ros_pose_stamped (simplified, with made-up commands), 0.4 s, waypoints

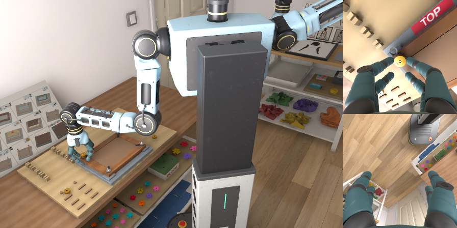R 341 -370 425, 0 0 -100, 0 100 0, 112, tips 19 -66 131, 19 66 131, -19 66 131, -19 -66 131. L 118 545 76, 0 0 -100, 11 -99 0, 24, tips 19 20 131, 19 -20 131, -19 -20 131, -19 20 131. Base. Camera -881 272 904, 83 -10 -55, -14 -99 -4
right_pose: {position: {x: 0.3407, y: -0.3696, z: 0.4247}, orientation: {x: 0.000, y: -1.000, z: 0.000, w: 0.000}}
right_gripper: {position: 0.1117}
right_thumb: {thumb_x: 0.0186, thumb_y: -0.0659, thumb_z: 0.1311}
right_index: {index_x: 0.0186, index_y: 0.0658, index_z: 0.1312}
right_middle: {middle_x: -0.0186, middle_y: 0.0658, middle_z: 0.1312}
right_ring: {ring_x: -0.0186, ring_y: -0.0658, ring_z: 0.1312}
left_pose: {position: {x: 0.1176, y: 0.5445, z: 0.0763}, orientation: {x: 0.999, y: 0.054, z: 0.002, w: 0.002}}
left_gripper: {position: 0.0236}
left_thumb: {thumb_x: 0.0186, thumb_y: 0.0199, thumb_z: 0.1307}
left_index: {index_x: 0.0186, index_y: -0.0200, index_z: 0.1312}
left_middle: {middle_x: -0.0186, middle_y: -0.0202, middle_z: 0.1307}
left_ring: {ring_x: -0.0186, ring_y: 0.0197, ring_z: 0.1310}
base: {forward: 0.0000, left: 0.0000, turn_left: 0.000}

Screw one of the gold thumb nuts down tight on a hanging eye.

right_pose: {position: {x: 0.3406, y: -0.3694, z: 0.4248}, orientation: {x: 0.000, y: -1.000, z: -0.001, w: 0.001}}
right_thumb: {thumb_x: 0.0186, thumb_y: -0.0658, thumb_z: 0.1312}
right_index: {index_x: 0.0186, index_y: 0.0657, index_z: 0.1312}
right_middle: {middle_x: -0.0186, middle_y: 0.0657, middle_z: 0.1312}
right_ring: {ring_x: -0.0186, ring_y: -0.0657, ring_z: 0.1312}
left_pose: {position: {x: 0.1290, y: 0.5299, z: 0.0761}, orientation: {x: 0.844, y: 0.536, z: 0.000, w: 0.000}}
left_gripper: {position: 0.0240}
left_thumb: {thumb_x: 0.0186, thumb_y: 0.0209, thumb_z: 0.1307}
left_index: {index_x: 0.0186, index_y: -0.0195, index_z: 0.1303}
left_middle: {middle_x: -0.0186, middle_y: -0.0142, middle_z: 0.1307}
left_ring: {ring_x: -0.0186, ring_y: 0.0123, ring_z: 0.1310}
base: {forward: -0.0001, left: 0.0001, turn_left: 0.000}
